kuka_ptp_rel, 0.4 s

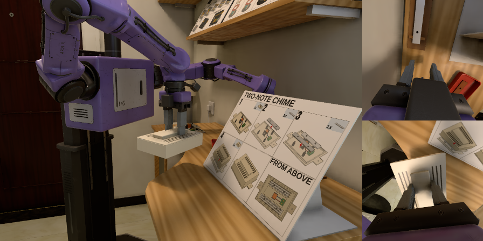R joints 138 31 57 127 101 77 -21, 351 -75 146, 1 0 -100, 97 -23 1, 41. L joints 104 43 67 85 -59 -76 10, 611 220 70, 19 -12 -97, -77 -64 -7, 42. Torso joints 680. Base. Camera 698 -760 334, -42 88 -20, 90 43 1

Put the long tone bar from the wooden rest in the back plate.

R: GRIP(31.5)
L: PTP_REL {A1 -4.45, A2 -12.92, A3 2.23, A4 -18.28, A5 3.13, A6 0.45, A7 -3.92}
